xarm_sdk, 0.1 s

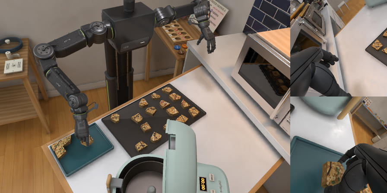R 493 -482 63, 0 1 -100, 94 -33 -1, 35, tips 13 7 105, 13 70 106, 5 38 54, -8 36 48, -18 35 44. L 401 299 297, 0 -1 -100, -100 0 0, 81, tips 13 10 103, 18 -89 104, 3 -90 105, -11 -90 102, -24 -88 86. Base. Camera 1141 -608 991, -58 40 -71, 53 85 5
right.set_servo_cartesian([492.7, -481.7, 62.9, -179.6, -0.7, 70.6])
right.set_gripper_position(367)
right.move_thumb(12.7, 6.6, 104.7)
right.move_index(12.9, 70.5, 105.6)
right.move_middle(5.3, 37.5, 53.9)
right.move_ring(-8.2, 35.5, 48.2)
right.move_little(-18.1, 34.8, 43.8)
left.set_servo_cartesian([400.6, 298.6, 296.8, -179.9, -0.5, -89.9])
left.set_gripper_position(850)
left.move_thumb(12.7, 10.3, 103.3)
left.move_index(17.7, -89.0, 104.3)
left.move_middle(3.3, -89.5, 105.3)
left.move_ring(-10.5, -90.1, 102.1)
left.move_little(-23.7, -87.9, 85.7)
base.move(0.0, 0.0, 0.0)

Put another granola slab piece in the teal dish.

right.set_servo_cartesian([473.6, -542.5, 56.8, -180.0, -0.3, 49.7])
right.set_gripper_position(205)
right.move_thumb(13.2, 13.5, 104.6)
right.move_index(13.2, 64.3, 105.5)
right.move_middle(5.3, 37.6, 53.8)
right.move_ring(-8.4, 35.3, 48.3)
right.move_little(-17.8, 34.8, 43.8)
left.set_servo_cartesian([400.4, 298.6, 296.8, -179.9, -0.5, -89.9])
base.move(0.1, -0.1, 0.0)
